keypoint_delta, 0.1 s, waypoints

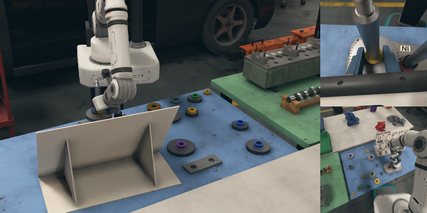R -210 788 1409, -46 66 59, 79 0 61, 33. Base. Camera 902, 1 48 88, 100 -2 0

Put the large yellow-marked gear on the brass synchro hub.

R500504500515501509489501489
